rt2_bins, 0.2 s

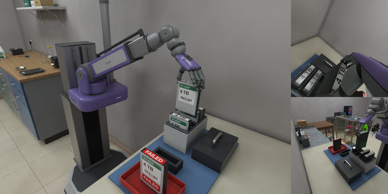R 639 175 1161, 0 0 -100, 99 11 0, 93, tips 15 -7 123, 21 106 117, 4 104 122, -13 99 119, -28 97 101. Camera 1049 -438 1431, -68 60 -42, 66 75 1

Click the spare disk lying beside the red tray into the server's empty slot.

0 128 128 128 128 128 128 32 128 128 128 128 128 128 128 128 128 128 128 128 128 128 128
